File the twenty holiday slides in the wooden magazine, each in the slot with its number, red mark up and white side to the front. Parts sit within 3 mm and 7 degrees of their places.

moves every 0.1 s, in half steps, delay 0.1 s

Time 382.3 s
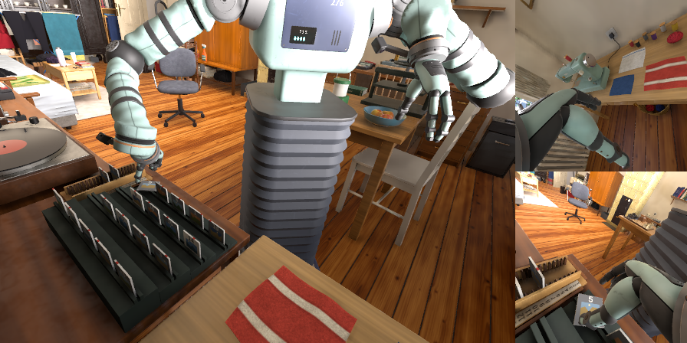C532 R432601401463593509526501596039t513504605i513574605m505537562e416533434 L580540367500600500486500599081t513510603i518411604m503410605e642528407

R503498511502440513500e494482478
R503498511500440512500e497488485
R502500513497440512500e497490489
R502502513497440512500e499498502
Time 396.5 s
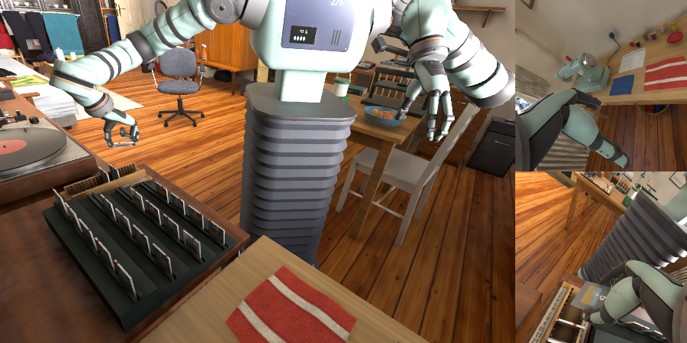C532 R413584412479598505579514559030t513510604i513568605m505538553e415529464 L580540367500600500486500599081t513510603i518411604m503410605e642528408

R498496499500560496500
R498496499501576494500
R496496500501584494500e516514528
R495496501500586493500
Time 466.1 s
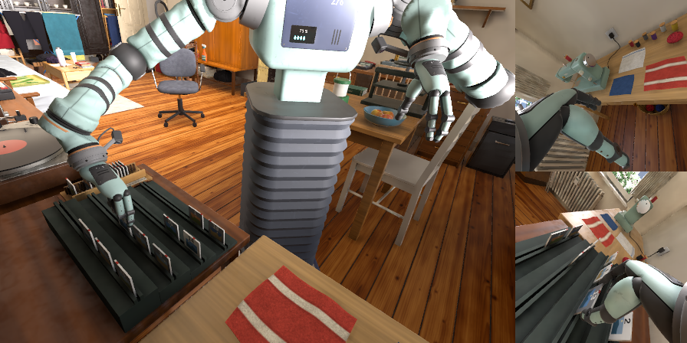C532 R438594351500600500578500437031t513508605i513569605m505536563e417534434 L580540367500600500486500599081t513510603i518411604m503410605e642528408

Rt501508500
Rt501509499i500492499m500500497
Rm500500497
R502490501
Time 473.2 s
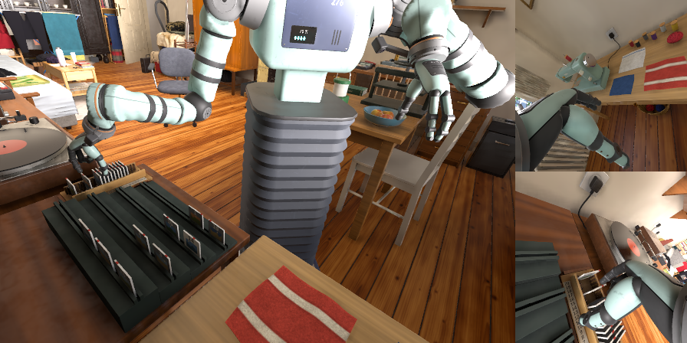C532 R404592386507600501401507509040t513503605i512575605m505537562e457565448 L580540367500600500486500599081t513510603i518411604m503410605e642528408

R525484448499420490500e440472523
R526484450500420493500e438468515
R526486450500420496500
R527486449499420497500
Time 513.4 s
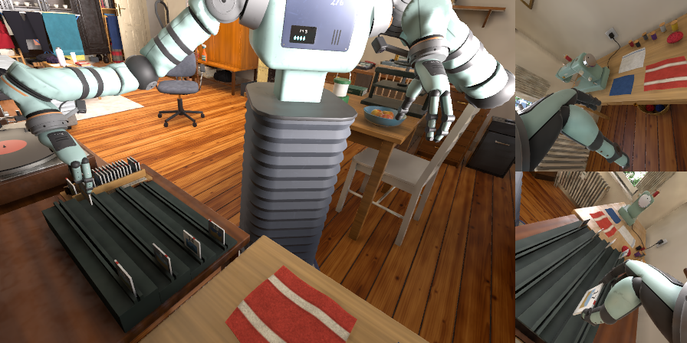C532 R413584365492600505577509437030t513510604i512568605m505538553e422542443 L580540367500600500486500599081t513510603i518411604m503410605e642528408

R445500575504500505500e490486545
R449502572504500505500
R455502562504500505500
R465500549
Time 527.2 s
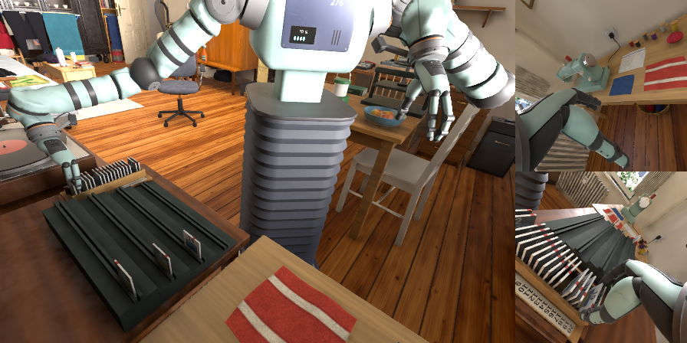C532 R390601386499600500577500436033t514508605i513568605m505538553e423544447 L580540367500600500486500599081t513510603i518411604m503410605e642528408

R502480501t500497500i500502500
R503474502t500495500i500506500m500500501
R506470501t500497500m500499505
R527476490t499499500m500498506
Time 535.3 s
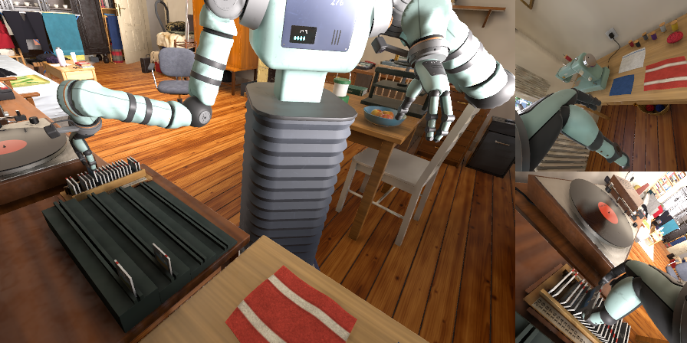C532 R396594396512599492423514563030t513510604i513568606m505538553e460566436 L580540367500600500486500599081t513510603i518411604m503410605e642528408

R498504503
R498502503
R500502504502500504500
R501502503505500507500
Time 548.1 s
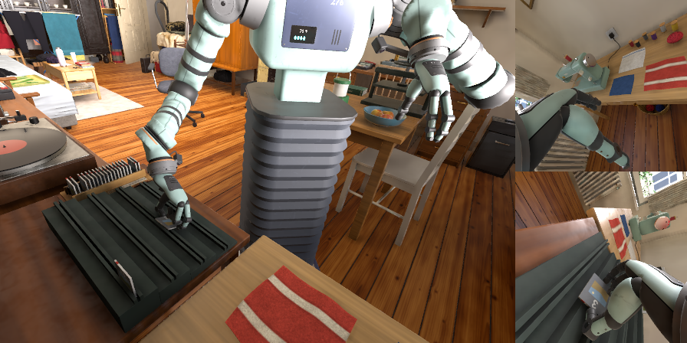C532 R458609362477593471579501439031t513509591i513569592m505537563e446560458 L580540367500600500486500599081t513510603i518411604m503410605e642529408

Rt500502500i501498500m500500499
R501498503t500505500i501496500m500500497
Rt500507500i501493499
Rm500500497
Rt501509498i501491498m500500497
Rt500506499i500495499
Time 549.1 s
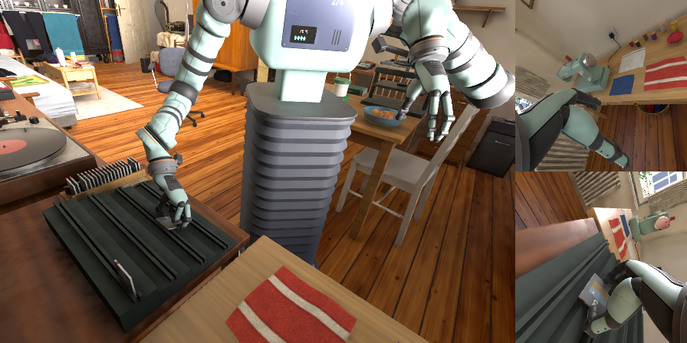C532 R459609362477593471579501439028t513512591i513568591m505537556e446560459 L580540367500600500486500599081t513510603i518411604m503410605e641529408

R501490503
R501490503t501507499i501492498m500501498
R501486503t500508499i501491498
R502484501
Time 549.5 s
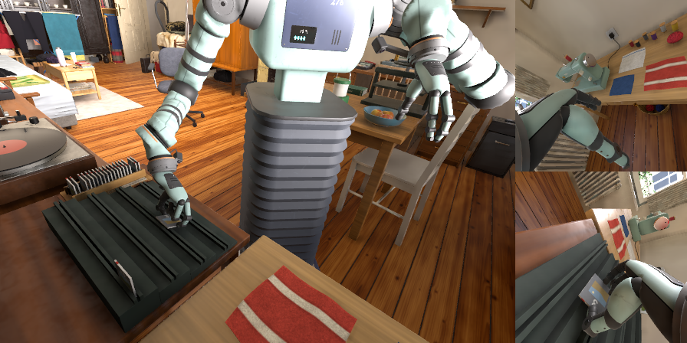C532 R459607362477593472579501439028t514512591i513567592m505537555e445559459 L580540367500600500486500599081t513510603i518411604m503410605e642528408

R502482501
R500478500
R499474502t500509498m500500499
R501470503
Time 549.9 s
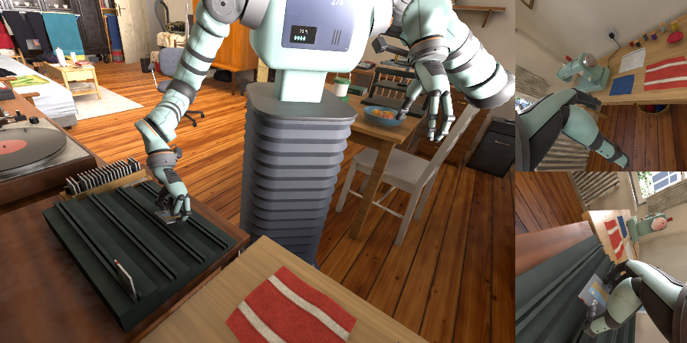C532 R459604362477593472579501439028t514511591i513567592m505538554e444559459 L580540367500600500486500599081t513510603i518411604m503410605e642528408

R501472503
R500476500
R500484500
hold
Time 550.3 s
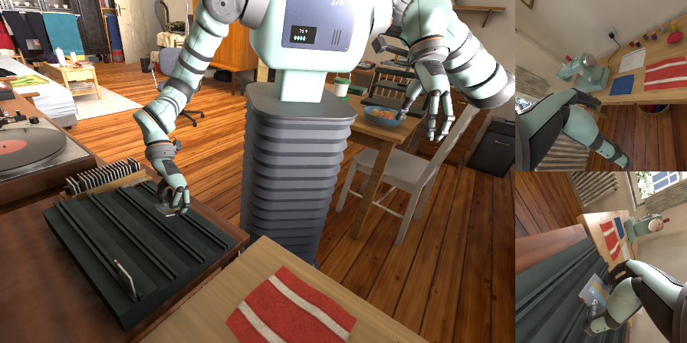C532 R459599362477593472579501439028t514512591i513568592m505538553e442557459 L580540367500600500486500599081t513510603i518411604m503410605e642528408

R501496503
hold
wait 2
R486492492504504498500
R467486481507508495500
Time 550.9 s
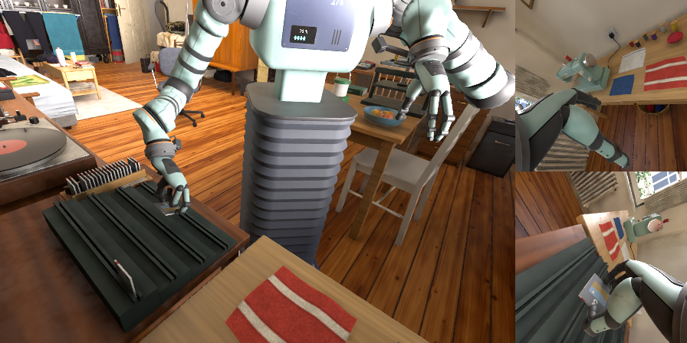C532 R459598362477593471579501439028t514512591i513568592m505538553e442557459 L580540367500600500486500599081t513510603i518411604m503410605e642528408

R448484470512510491500e471488458
R432482461515514486500e465482445
R427482458516516484500e462476441
R425484457516516484500e464474438
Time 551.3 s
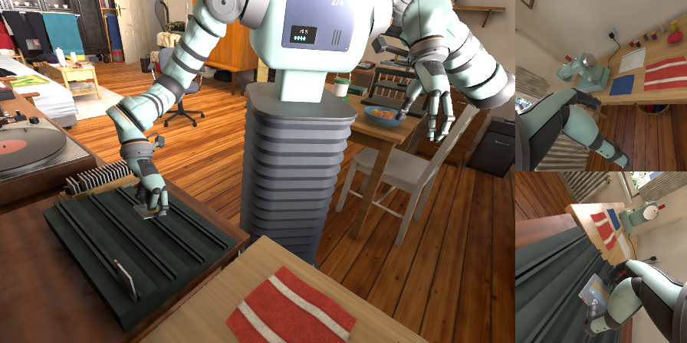C532 R446595354484597483573501432028t514512591i513568592m505538553e433553446 L580540367500600500486500599081t513510603i518411604m503410605e642529408

R425488457513514485500e472474436
R429494459513514485500
R440496468511512488500
R452496475508510491500
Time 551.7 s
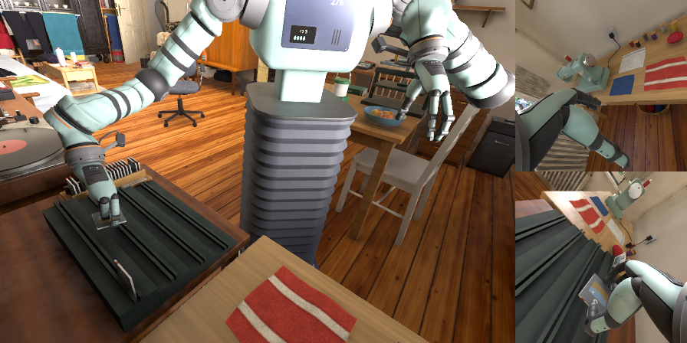C532 R430594345495600496565500424028t514512591i513568592m505538553e428547433 L580540367500600500486500599081t513510603i518411604m503410605e642528408

R468496484506508494500
R482498492505504496500
hold
hold
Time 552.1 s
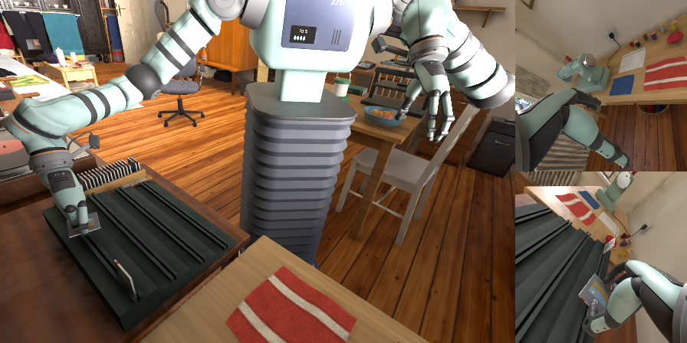C532 R424594342500600501562500422028t514512591i513568592m505538553e427545428 L580540367500600500486500599081t513510603i518411604m503410605e642528408

hold
R502496501
hold
hold
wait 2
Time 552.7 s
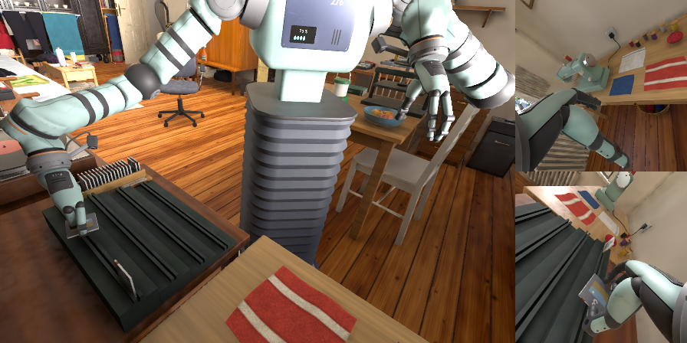C532 R424594342500600501562500422028t514512591i513568592m505538553e427545427 L580540367500600500486500599081t513510603i518411604m503410605e642528408

hold
R503496502
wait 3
R501506503
R501516503499502502500
R501518503
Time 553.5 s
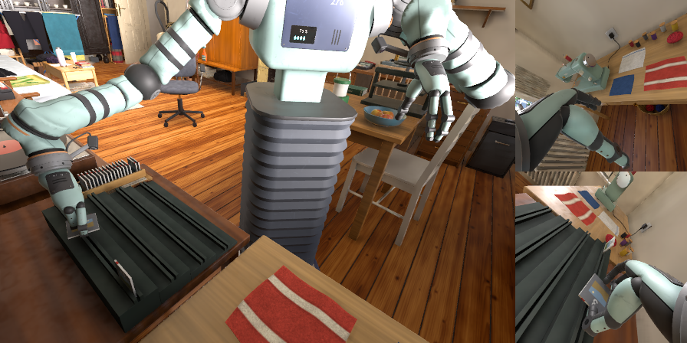C532 R424595342500600501562500422028t514512591i513568592m505538553e428545427 L580540367500600500486500599081t513510603i518411604m503410605e642528408

R501514503t499508499i502491497m500500499
R502508501
R501504503
R502500504
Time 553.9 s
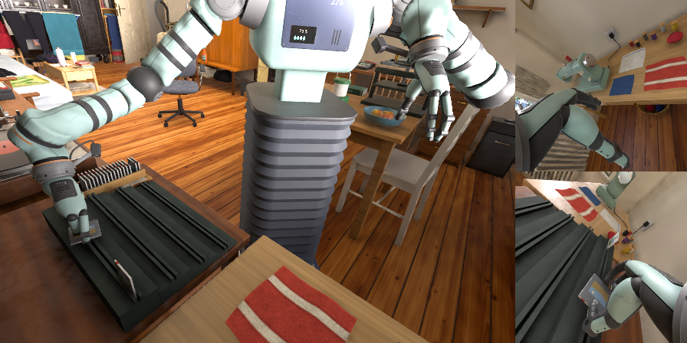C532 R424599342500600500561501421028t513512591i513567592m505538553e429547427 L580540367500600500486500599081t513510603i518411604m503410605e642528408

hold
hold
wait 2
Rt500505499i500495499
Rt501500500i500499500
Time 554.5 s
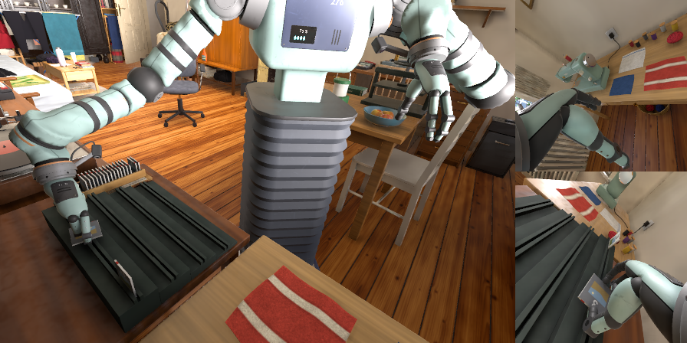C532 R424600342499600500561501421028t513511592i514567592m505538552e429547427 L580540367500600500486500599081t513510603i518411604m503410605e642528408

Rt499499500i500501500
Rt499498500i500502500
Rt499497501i500503501
Rt500494504i500506505m500499504
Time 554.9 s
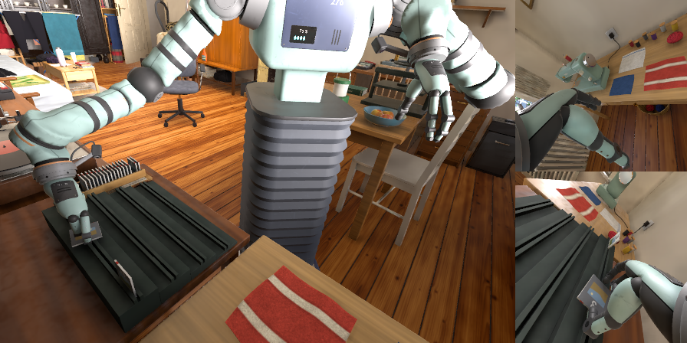C532 R424600342499600500561501421030t512510592i514568592m505538552e429547427 L580540367500600500486500599081t513510603i518411604m503410605e642528408

Ri499505504m500500505
Rm500500505
Ri499502501m500500505
Rm500500505
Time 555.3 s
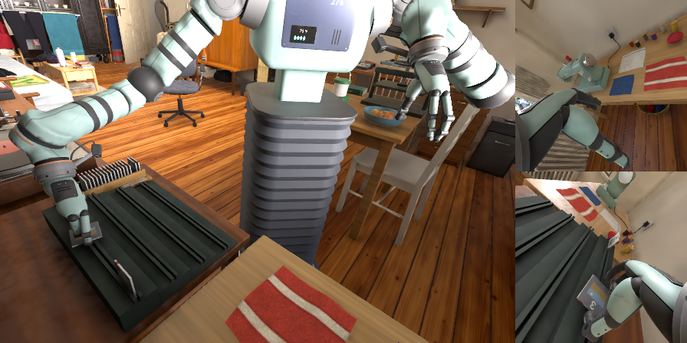C532 R424599342499600500561500421037t512505595i513573596m505537557e429547427 L580540367500600500486500599081t513510603i518411604m503410605e642528408

Ri500502501
R500496500m500500503
hold
R501494503
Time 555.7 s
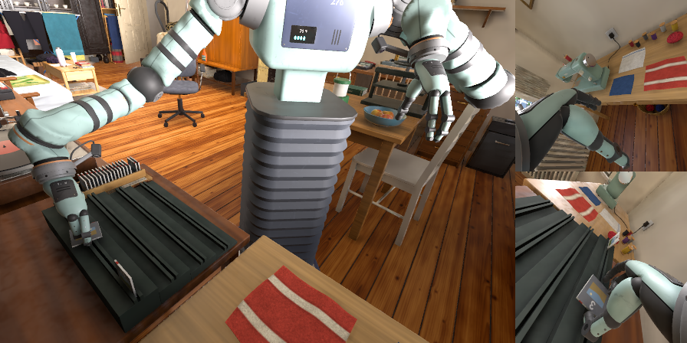C532 R424599342499600500561500421038t512505596i513574597m505537562e429547427 L580540367500600500486500599081t513510603i518411604m503410605e642529408

R502488504
R502480501
R502472501i500499500
R502466501
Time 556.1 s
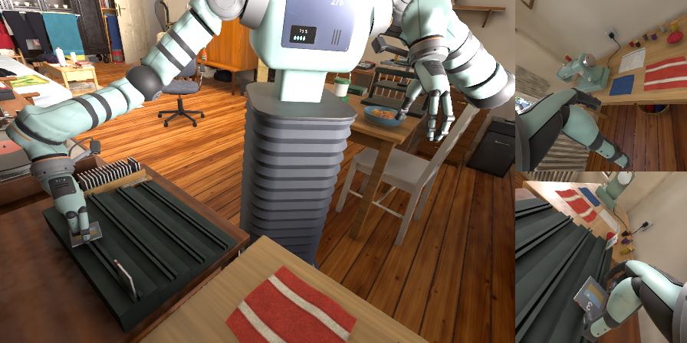C532 R424597342499600500561501421038t512505596i513575597m505537562e428546427 L580540367500600500486500599081t513510603i518411604m503410605e642528408

R501468503
R501474503
R501482503
hold
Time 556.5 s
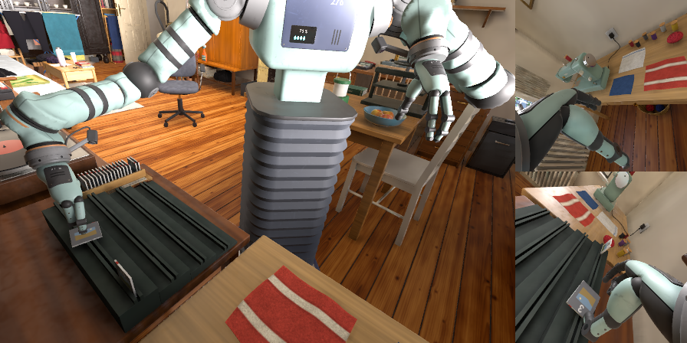C532 R424591342499600500561501421038t513505596i513574597m505537562e426544428 L580540367500600500486500599081t513510603i518411604m503410605e642528408

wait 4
Ri500501500
Rt500497504i499504504
Rt502492507i499510507
Rt502487507i500510507
Rt501488504i501508504
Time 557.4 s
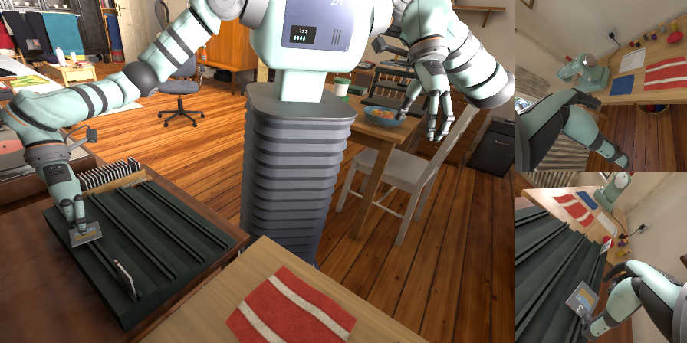C532 R424591342499600500561501421043t513502599i512579601m505537562e426544429 L580540367500600500486500599081t513510603i518411604m503410605e642528408

Rt500493502
Rt499498501i501503500
Rt499499500
hold
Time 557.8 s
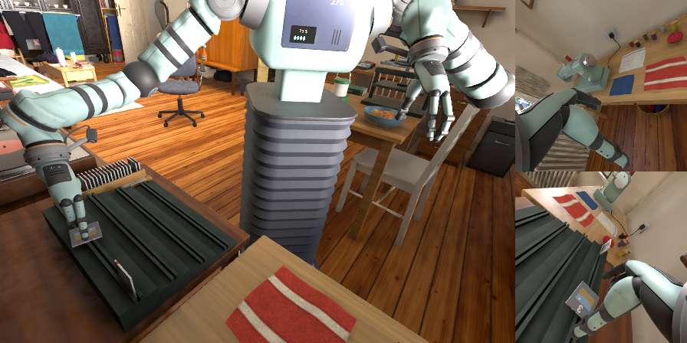C532 R424591342499600500561501421060t514490603i513587604m505537562e426544429 L580540367500600500486500599081t513510603i518411604m503410605e642528408

hold
R501494503503514495500t500509501i500495501
R497492505507530488500t500511501i500489501
R493492508509544480500t500512501i500489501e504508514
R491494511510558474500t499505500i499494500
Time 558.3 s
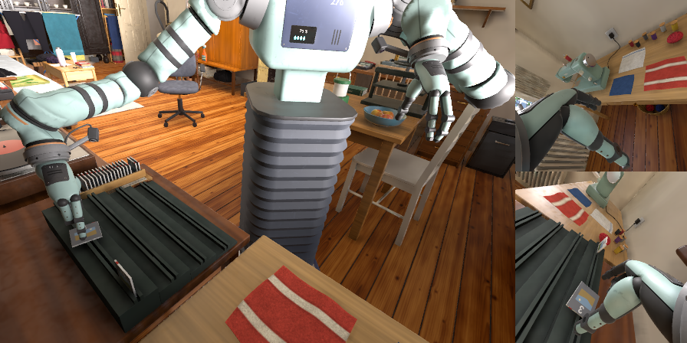C532 R423590342504600503552500415051t513496605i513583605m505537562e425544430 L580540367500600500486500599081t513510603i518411604m503410605e642528408

R490496513509564468500
R489498515506566466500t500505500i500494500m500500499
R489498515500566468500t500502500i500497500m499500500
R489500515497566468500t500505500i500495500m500500499
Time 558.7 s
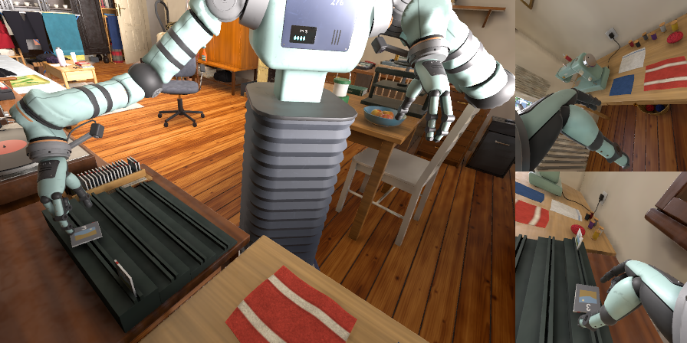C532 R422590344529596502507500400042t512502605i512577605m505537562e426546436 L580540367500600500486500599081t513510603i518411604m503410605e642528408

R491504516493566468500t500499500i500501500m500500501e533532547
R492508518488564468500t500499500e547540548
R493508519485564470500t500499500e556542546
R496508519483562474500e568544539
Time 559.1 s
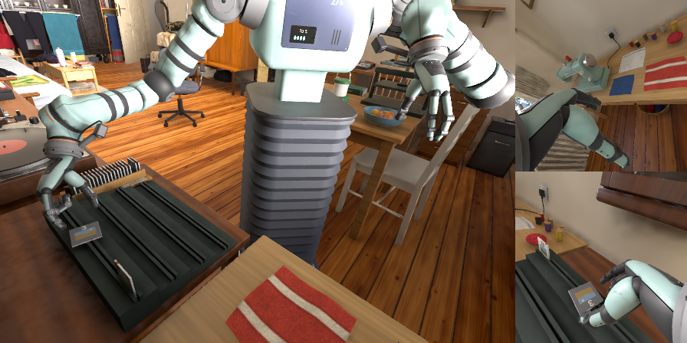C532 R420591347547585478458500409038t513504605i513574605m505537563e433553447 L580540367500600500486500599081t513510603i518411604m503410605e642529408

R498508515483552481500
R497508512486542488500
R500506507489528491500
R501502505494518494500
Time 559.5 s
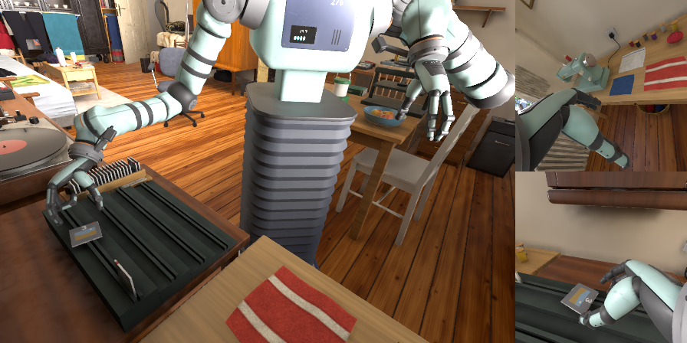C532 R418593349545574449425500433039t513504605i513575605m505537563e447561454 L580540367500600500486500599081t513510603i518411604m503410605e642528408

R501500503497508498500
hold
R501496503500500500500
hold
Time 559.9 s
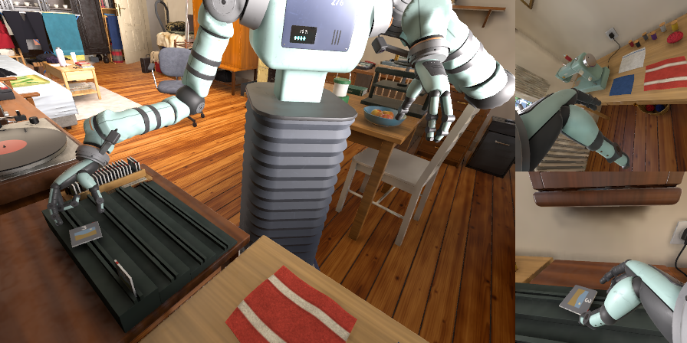C532 R418594349543571443420500440039t513504605i513575605m505537563e452563454 L580540367500600500486500599081t513510603i518411604m503410605e642528408

hold
R506506494
R511516488
R511518488
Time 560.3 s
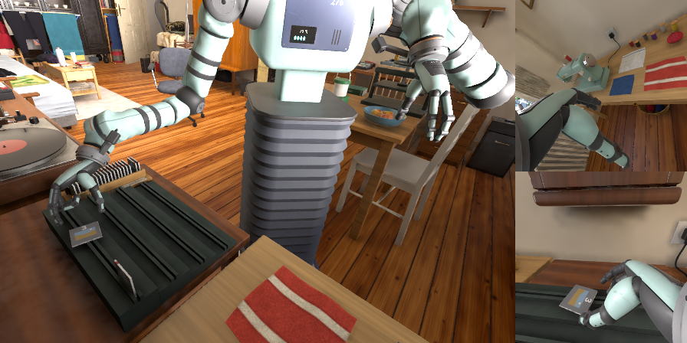C532 R419594349543571443420500440039t513504605i513575605m505537563e452563453 L580540367500600500486500599081t513510603i518411604m503410605e642528408

R511512488
R509508492
R506504497
R503502499
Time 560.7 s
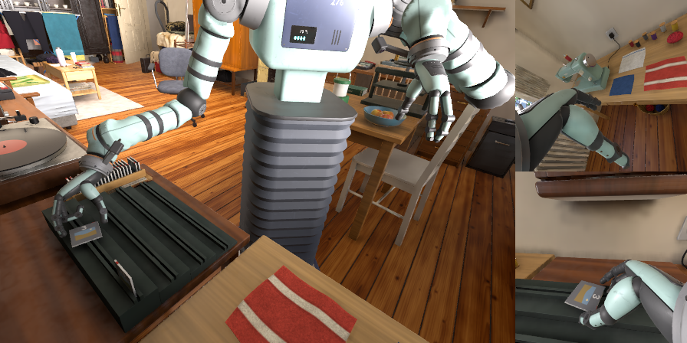C532 R421598346543571444420500440039t513504605i513575605m505537563e454564451 L580540367500600500486500599081t513510603i518411604m503410605e642529408

hold
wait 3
Rt500505500i500495500
Rt500509500
Rt500504500i500495500
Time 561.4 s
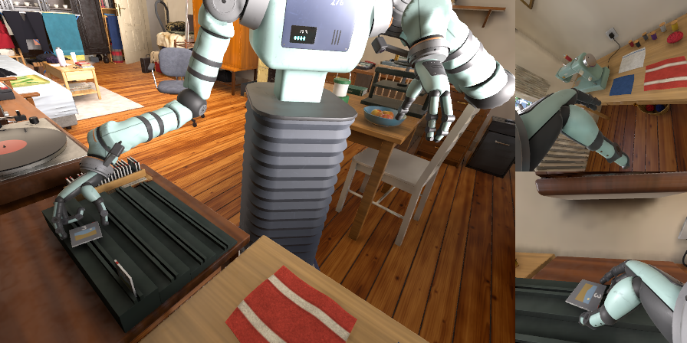C532 R421599345543571444420500440038t513505605i513574605m505537563e454564450 L580540367500600500486500599081t513510603i518411604m503410605e642528408

Rt500503500i500495500
Rt500499500i500498500m500500499
Rt500504500i500495500m500500498
Rt501508499i501493499m500500497
hold
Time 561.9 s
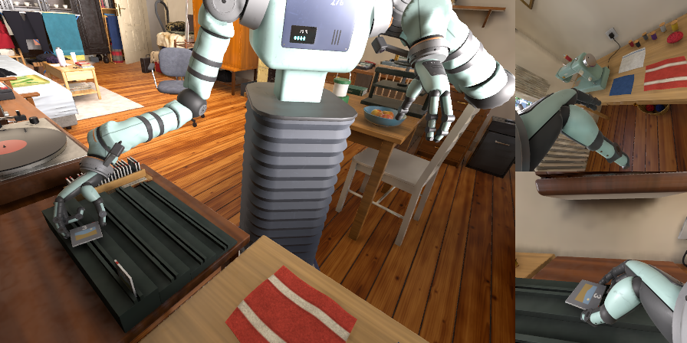C532 R421599345543571444420500440032t512509605i513569605m505537562e454564450 L580540367500600500486500599081t513510603i518411604m503410605e642528408

R502494501t501509499i501492499m500500497
R502492501t500509499i500491499
R501488503i500491500m500500497
R501486503
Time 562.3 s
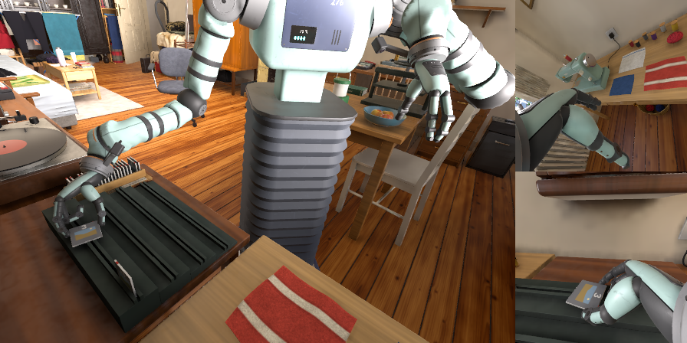C532 R421598345543571444420500440030t513510604i513568605m505537559e454564450 L580540367500600500486500599081t513510603i518411604m503410605e642528408

R502482501
R502480501m500500497
R501480503
R501478503
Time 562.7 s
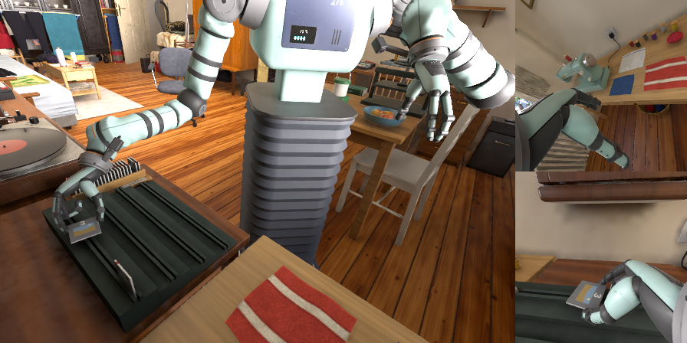C532 R421595345543571444420500440029t513510604i512569605m505537557e454564451 L580540367500600500486500599081t513510603i518411604m503410605e642528408

R501478503m500500498
R499476502
R500474500
R502474501
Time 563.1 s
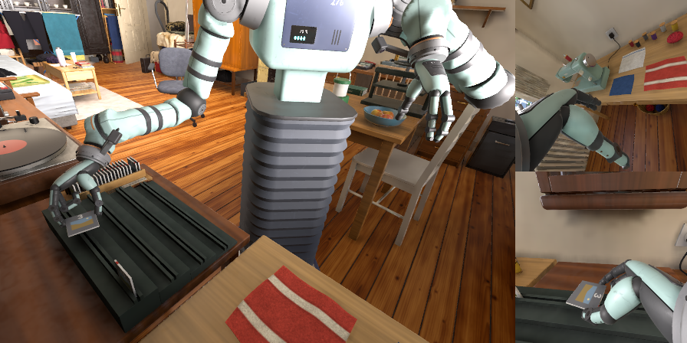C532 R421591346543571444420500440030t513510604i512568605m505537554e453564451 L580540367500600500486500599081t513510603i518411604m503410605e642528408

R501480503
R501488503
hold
hold
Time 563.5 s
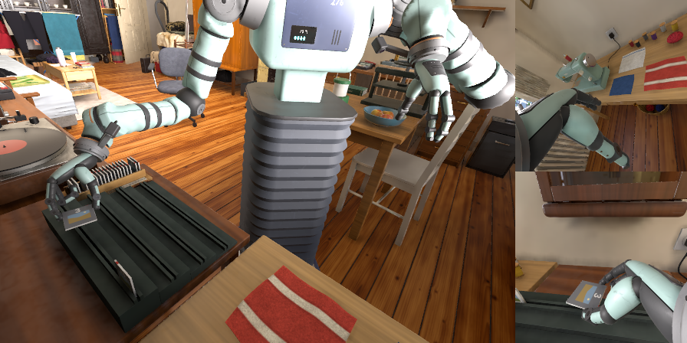C532 R421588345543571444420500440030t513510604i512568605m505537553e452564451 L580540367500600500486500599081t513510603i518411604m503410605e642528408

hold
hold
R501494519509512508500
R500492539521524516500e542512511
R500488560531538522500e536508521
